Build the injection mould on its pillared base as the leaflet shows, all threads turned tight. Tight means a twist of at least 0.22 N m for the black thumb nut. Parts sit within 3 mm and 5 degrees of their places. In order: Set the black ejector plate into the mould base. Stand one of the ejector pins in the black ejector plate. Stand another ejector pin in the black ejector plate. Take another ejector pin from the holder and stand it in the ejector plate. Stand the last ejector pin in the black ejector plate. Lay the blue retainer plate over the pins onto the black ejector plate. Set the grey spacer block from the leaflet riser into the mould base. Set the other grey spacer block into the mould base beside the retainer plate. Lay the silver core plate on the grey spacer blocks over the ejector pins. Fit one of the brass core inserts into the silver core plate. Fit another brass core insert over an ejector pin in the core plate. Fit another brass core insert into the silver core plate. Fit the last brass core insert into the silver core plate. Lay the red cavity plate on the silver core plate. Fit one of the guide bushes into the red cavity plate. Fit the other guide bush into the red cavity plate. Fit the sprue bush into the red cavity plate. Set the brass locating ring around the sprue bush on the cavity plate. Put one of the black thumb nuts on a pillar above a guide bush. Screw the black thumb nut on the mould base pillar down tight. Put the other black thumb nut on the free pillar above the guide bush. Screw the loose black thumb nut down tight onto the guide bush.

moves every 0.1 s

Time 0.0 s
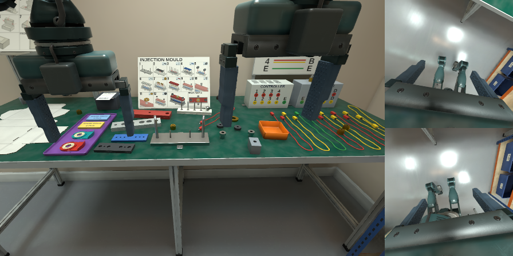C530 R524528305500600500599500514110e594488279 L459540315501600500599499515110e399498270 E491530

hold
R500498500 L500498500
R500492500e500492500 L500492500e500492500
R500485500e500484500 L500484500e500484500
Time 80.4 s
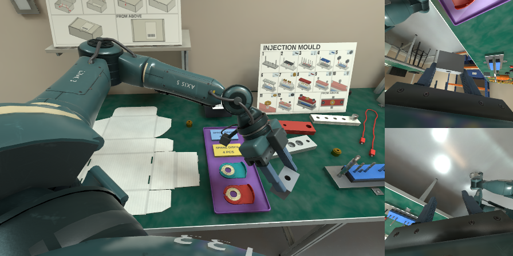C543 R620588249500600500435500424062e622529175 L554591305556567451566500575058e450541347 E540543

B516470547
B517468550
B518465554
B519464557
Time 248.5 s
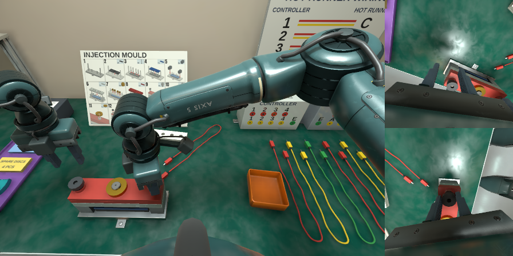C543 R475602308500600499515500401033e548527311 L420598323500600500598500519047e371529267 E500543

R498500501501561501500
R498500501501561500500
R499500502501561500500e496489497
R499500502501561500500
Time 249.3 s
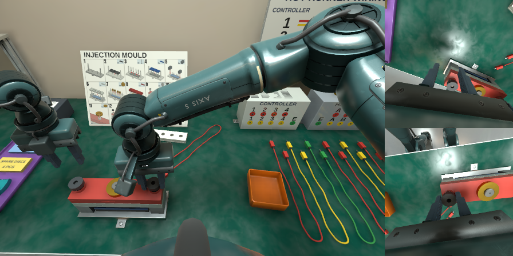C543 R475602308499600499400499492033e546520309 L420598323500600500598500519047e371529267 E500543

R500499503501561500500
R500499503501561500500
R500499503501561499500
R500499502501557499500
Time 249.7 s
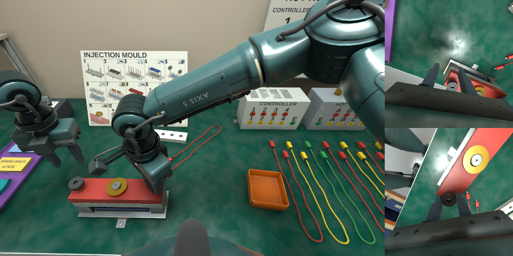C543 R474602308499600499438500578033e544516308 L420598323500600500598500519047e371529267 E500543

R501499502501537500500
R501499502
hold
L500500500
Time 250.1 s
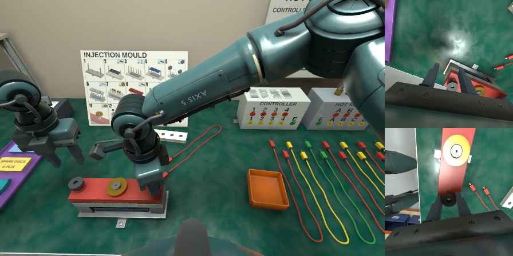C543 R474602308499600500466500594033e543514307 L420598323500600500598500519047e372529267 E500543

R501499502500500499512
hold
hold
hold
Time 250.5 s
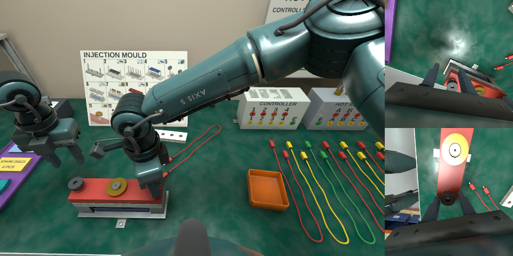C543 R475602308500600499467500594045e543514307 L420598323500600500598500519047e371529266 E500543

R500500500501496500500
R500500500500476500500
R500500500500453500500
R500501500500442500500
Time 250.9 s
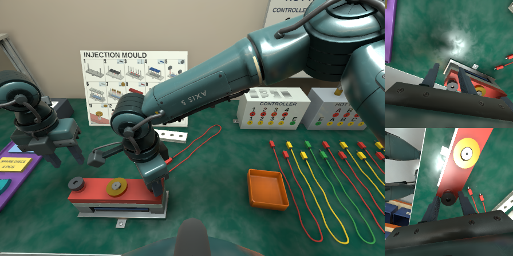C543 R475602308499600500437500578045e544516308 L420598323500600500598500519047e371529267 E500543

R500501500500440500500
R500500499499439500500
R500500500500439500500e504508503
R500500500500439500500
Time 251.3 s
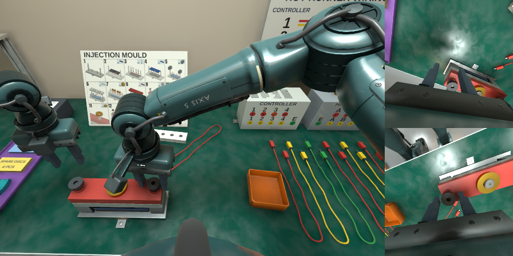C543 R475602308499600500400499502045e546521309 L420598323500600500598500519047e371529266 E500543

R500500500500439500500
R500500500500439500500
R500500500500440500500
R500501500500440500500
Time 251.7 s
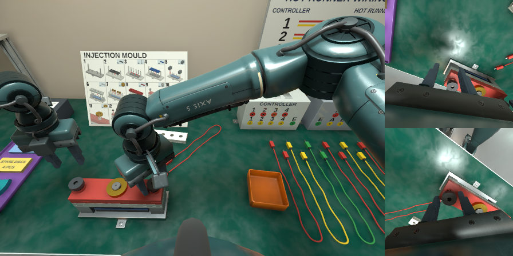C543 R475602308499600500434499425045e547524310 L420598323500600500598500519047e371529267 E500543

R500500500500439499500
R500500500500439499500
R500500500499439500500e502505501
R500500500499439500500
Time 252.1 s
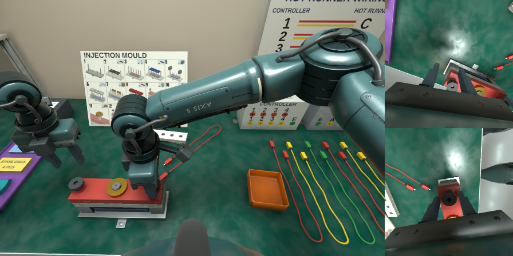C543 R475602308499600500516500401045e548527311 L420598323500600500598500519047e372529267 E500543

R500500500500439500500
R500500500500439500500
R500500500500440500500
R500500500500440500500
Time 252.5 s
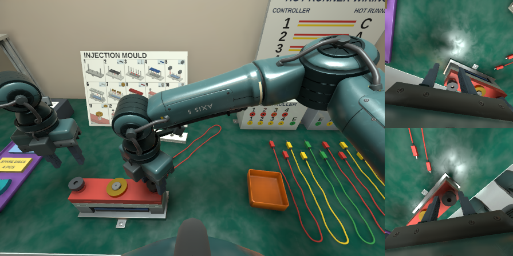C543 R475602308499600500586501449045e549530311 L420598323500600500598500519047e371529267 E500543

R500500500500439500500
R500500500499439499500
R500500500500439499500e499501500
R500500500500439500500
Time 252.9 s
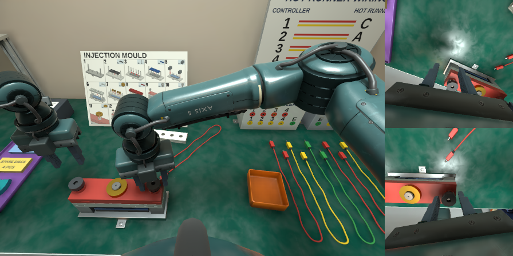C543 R475602308499600500594501534045e549531311 L420598323500600500598500519047e371529267 E500543

R500500500500439500500
R500500500499440500500
R500501500500444499500
R500501500500463500500
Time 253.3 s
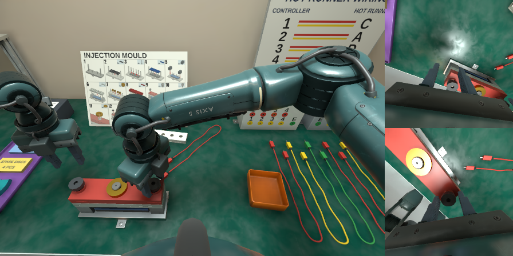C543 R475602308499600500537500593045e549533312 L420598323500600500598500519047e371529267 E500543

R500500499500485500460
R500499500500498500460
R500500500500500500461
R500500501
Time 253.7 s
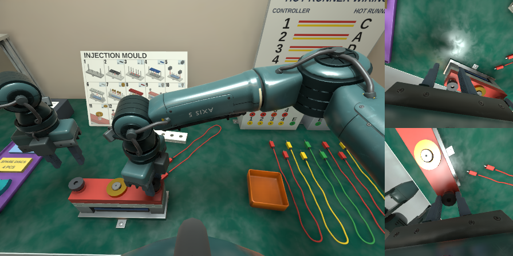C543 R475602308499600500524501597033e549533312 L420598323500600500598500519047e372529267 E500543

R500500501500505500500
R500500501500525500500
R500500501501547500500
R500500501501559500500e497493499
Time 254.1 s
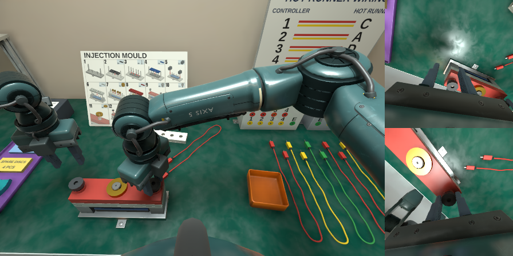C543 R475602308499600500555501584033e549533312 L420598323500600500598500519047e371529267 E500543

R500500501500561500500
R500500501500560500500
R500500501501561500500
R500500501501561500500
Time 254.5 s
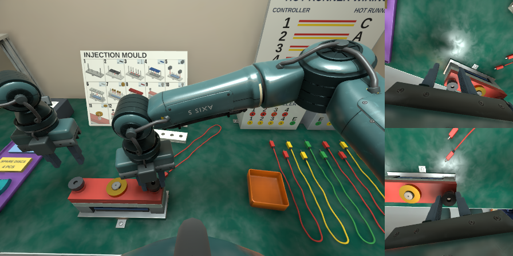C543 R475602308499600500599501512033e549531311 L420598323500600500598500519047e371529267 E500543

R500500501501561500500
R500500501500561500500
R500500501500561500500
R500500501501561500500e498493499
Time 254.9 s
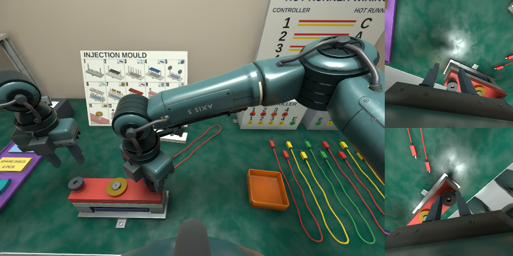C543 R475602308499600499573500431033e548529311 L420598323500600500598500519047e371529267 E500543

R500500501501561500500
R500500501501561500500
R500500501501560500500
R500500501501560500500e497490498
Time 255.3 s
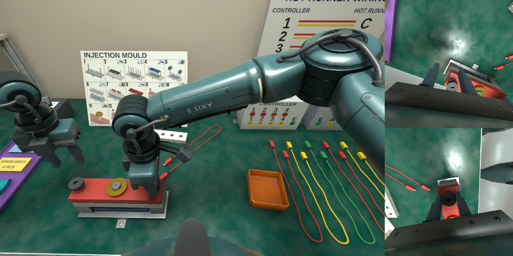C543 R475602308499600499494499400033e548527311 L420598323500600500598500519047e371529267 E500543

R500500501501561500500
R500500501501561500500
R500500501501561500500
R500500501501561500500
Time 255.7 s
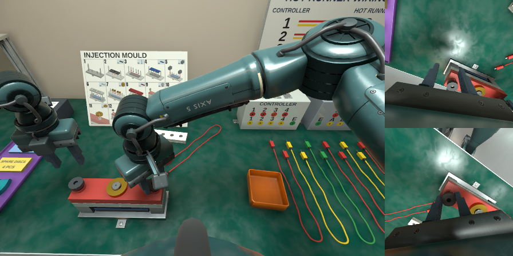C543 R475602308499600499419499441033e547524310 L420598323500600500598500519047e371529267 E500543

R500500501501561499500
R500499502501561499500
R500499502501561500500e494487496
R500499502501560500500
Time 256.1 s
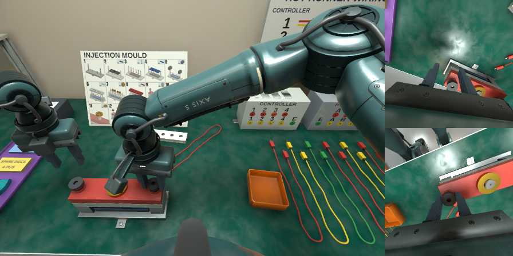C543 R475603308499600500403499524033e546520309 L420598323500600500598500519047e371529267 E500543

R500499502501560500500
R500499502501561500500
R500499502501557500500
R500499502500537500500
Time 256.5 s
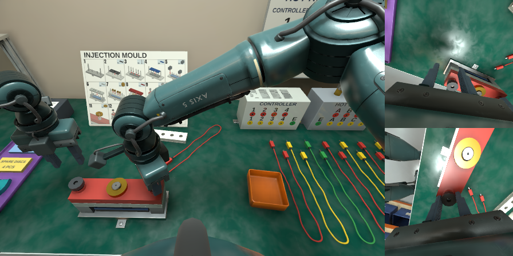C543 R475603308499600500446500584033e544516308 L420598323500600500598500519047e371529267 E500543

hold
hold
hold
R500499502500500500512
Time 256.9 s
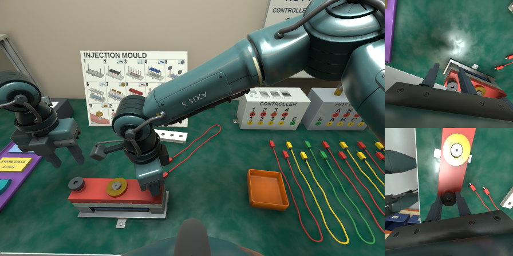C543 R475603308499600500466500594033e543515307 L420598323500600500598500519047e371529267 E500543

hold
hold
R500500499
R500500499500487500500
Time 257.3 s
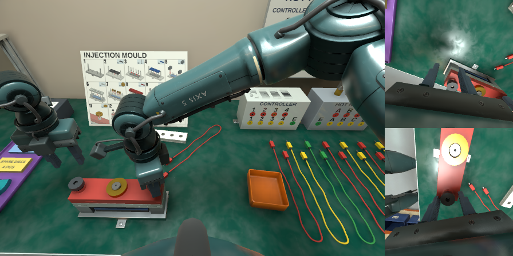C543 R475602308499600500466500594045e543515307 L420598323500600500598500519047e371529267 E500543

R500500499500463500500
R500501500500446500500
R500501500500440499500
R500500500500439500500
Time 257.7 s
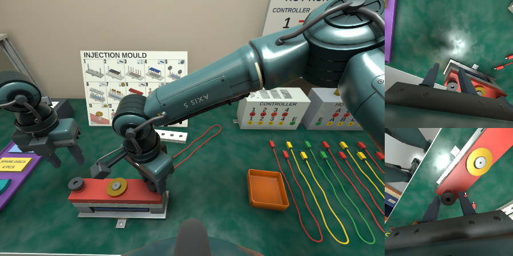C543 R475602308499600500415499553045e545519309 L420598323500600500598500519047e371529267 E500543

R500500500500439500500
R500500500500439500500
R500500500500440500500
R500500500500440500500e501504501
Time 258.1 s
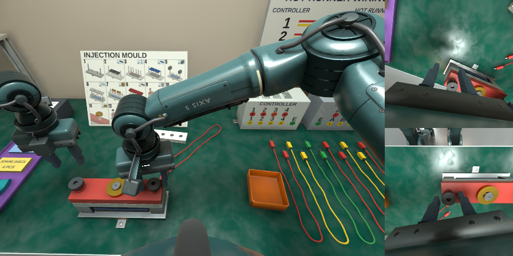C543 R475602308499600500405499469045e547523310 L420598323500600500598500519047e371529267 E500543

R500501500500439500500
R500500499500439500500
R500500500500439500500
R500500500500439500500
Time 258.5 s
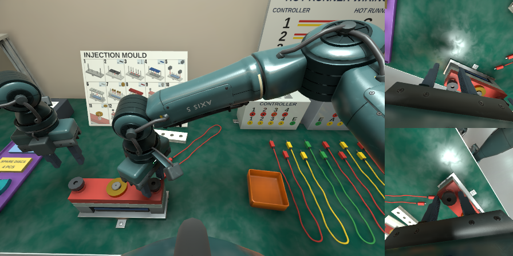C543 R475602308499600500463500407045e547525310 L420598323500600500598500519047e371529267 E500543

R500500500500439499500
R500500500500439499500
R500500500500439500500
R500501500499440500500
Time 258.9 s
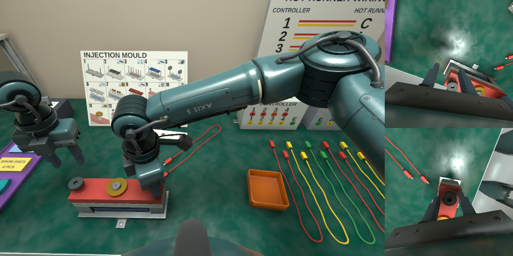C543 R475602308499600500548501412045e548528311 L420598323500600500598500519047e372529267 E500543

R500500500499440500500
R500500500500439500500
R500500500500439500500
R500500500500439499500e499501500
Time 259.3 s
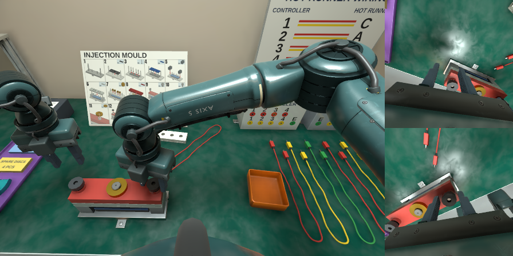C543 R475602308499600500598501480045e549531311 L420598323500600500598500519047e371529267 E500543

R500500500500439499500
R500500500500439500500
R500500500499440500500
R500500500499440500500
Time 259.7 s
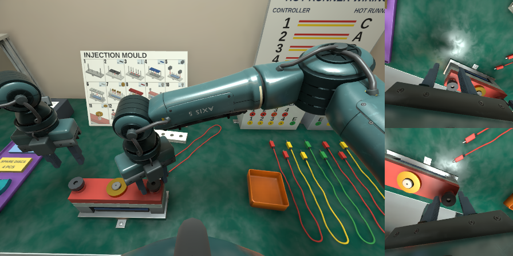C543 R475602308499600500578501562045e549532311 L420598323500600500598500519047e371529267 E500543

R500500500500439500500
R500500500500452500500
R500500500500475499500
R500500500500493499460
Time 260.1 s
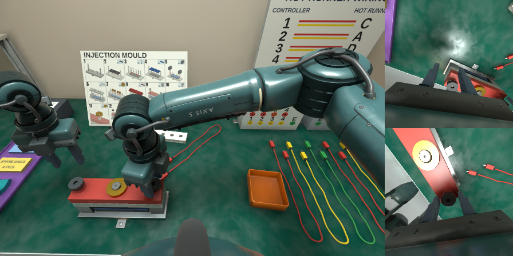C543 R475602308499600500524500597045e549534312 L420598323500600500598500519047e371529267 E500543

R500500500500500500460
R500500500500501500460
hold
hold
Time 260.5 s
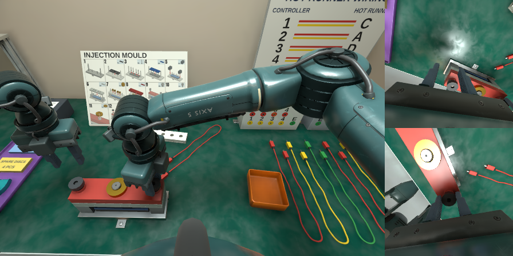C543 R475602308500600499524501597033e549534312 L420598323500600500598500519047e371529267 E500543

hold
R500500501501513500500
R500500501501536500500e501496500
R500500501501554500500
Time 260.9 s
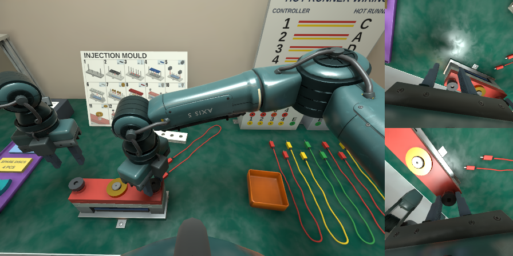C543 R475603308499600500545501589033e549533312 L420598323500600500598500519047e371529267 E500543

R500500501501560500500
R500500501501561500500e499494499
R500500501501561500500
R500500501501561500500
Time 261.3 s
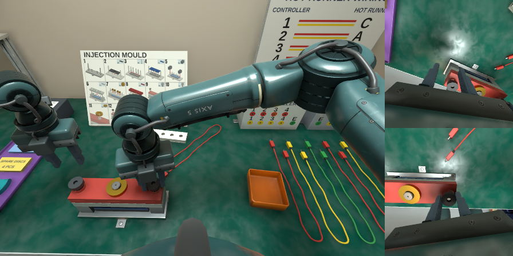C543 R475602308499600500599501512033e549531311 L420598323500600500598500519047e371529267 E500543

R500500501501561500500
R500500501501561500500
R500500501500561500500
R500500501500561501500
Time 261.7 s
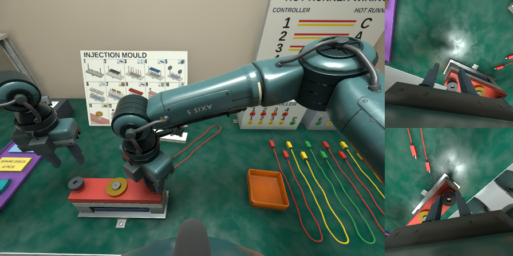C543 R475602308500600499573500432033e548530311 L420598323500600500598500519047e371529267 E500543

R500500501501561501500e499492499
R499500501501561500500
R499500501501561500500
R499500501501561500500
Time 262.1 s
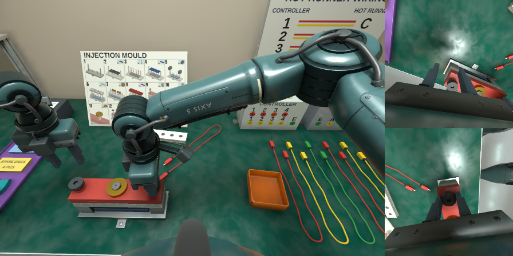C543 R475603308500600499505499400033e548527311 L420598323500600500598500519047e371529267 E500543

R499500501501561500500
R499500501501561500500
R500500501501560500500e497490498
R500500501501560500500
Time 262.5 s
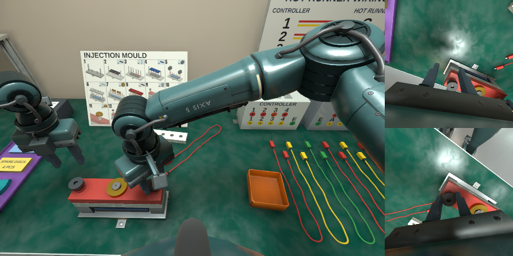C543 R475603308499600499420499440033e547525310 L420598323500600500598500519047e371529267 E500543

R500500501501561500500
R500500502501561500500
R500500502501561500500
R500500502501561500500
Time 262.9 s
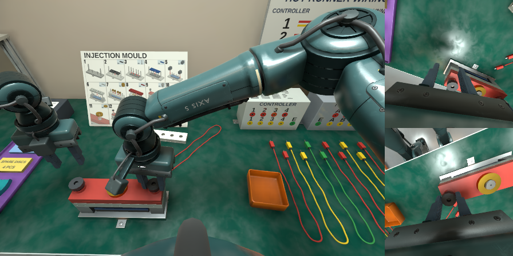C543 R475603308499600499403499524033e546522310 L420598323500600500598500519047e371529267 E500543

R500500501501561500500
R500500501501561500500e494486495
R500500501501561500500
R500500502501547500500
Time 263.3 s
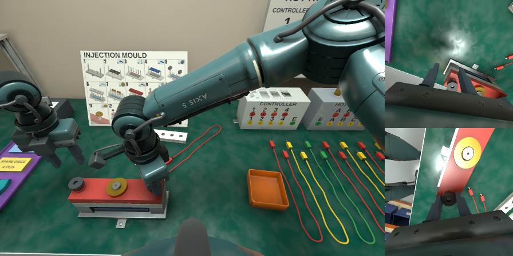C543 R475603308499600499446500584033e544517308 L420598323500600500598500519047e371529267 E500543

R500499502501524500500
R500499502501507500500
hold
hold
R500499502501500500512
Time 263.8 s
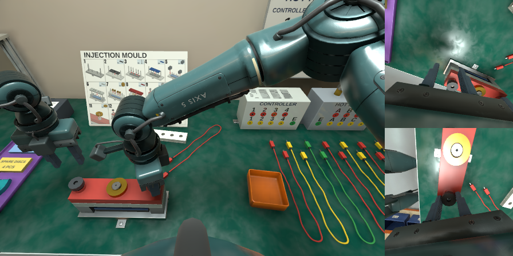C543 R475603308499600499466500594033e543515307 L420598323500600500598500519047e371529267 E500543

hold
R500500501
hold
R500500499500487500500
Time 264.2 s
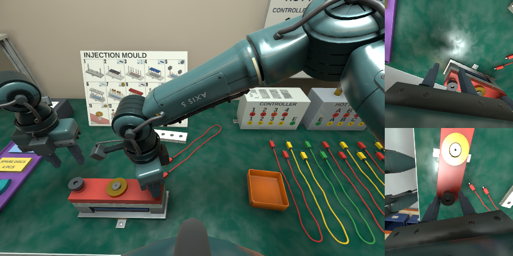C543 R475603308499600500466500594045e543515307 L420598323500600500598500519047e371529267 E500543

R500500499500466500500
R500500500499450500500
R500501500499444500500
R500500500500443500500
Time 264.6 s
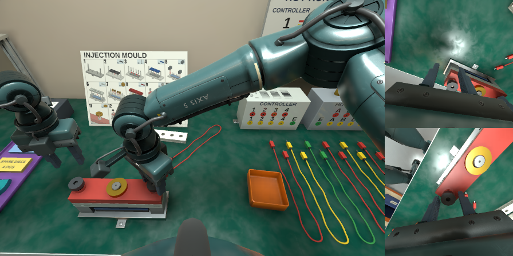C543 R475603308499600500424500565045e545519309 L420598323500600500598500519047e371529267 E500543

R500500500500443500500
R500500500500444500500
R500501500500444500500
R500500500500444500500
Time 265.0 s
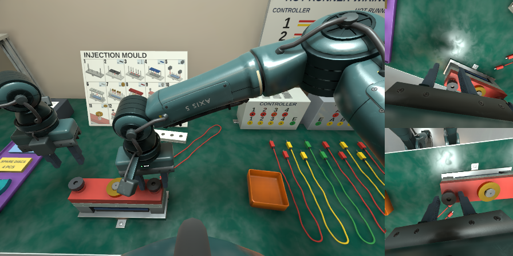C543 R475603308499600500402499479045e546523310 L420598323500600500598500519047e371529267 E500543

R500500500500444500500
R500500500500444500500
R500500499500443500500
R500500500500443500500
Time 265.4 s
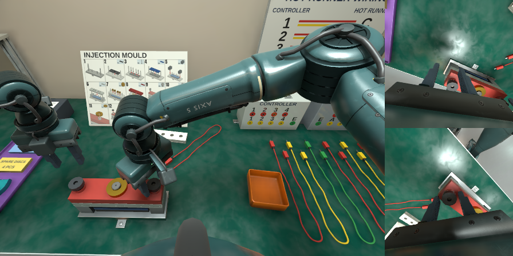C543 R475603308499600500448499415045e548526311 L420598323500600500598500519047e371529267 E500543

R500500500500444500500e499502500
R500500500500444500500
R500500500500443499500
R500500500500443499500
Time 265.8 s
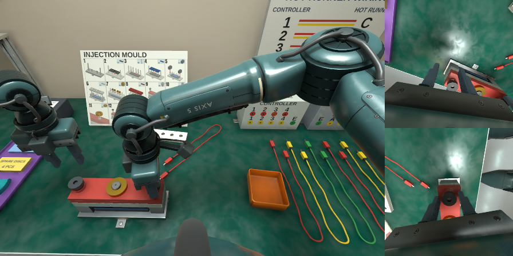C543 R475602308499600500526500404045e548527311 L420597323500600500598500519047e371529267 E500543

R500500500500444500500
R500500500499444500500
R500500500499444500500
R500500500500444500500
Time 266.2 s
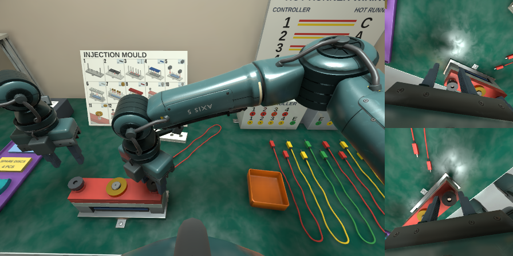C543 R475602308499600500588501453045e548530311 L420597323500600500598500519047e371529266 E500543

R500501500500443500500
R500500500500455500500
R500500500500477500500
R500500500500494500460
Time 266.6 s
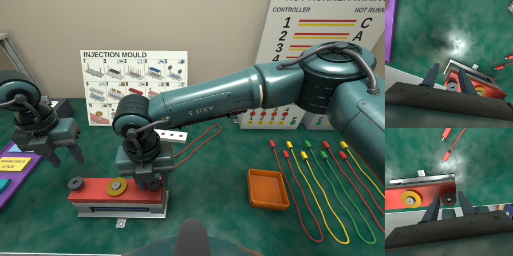C543 R475602308499600500599501512045e549531311 L420597323500600500598500519047e371529266 E500543

R500500500500500499460
R500500500500500499461
R500500500500500500500
R500500500500513500500
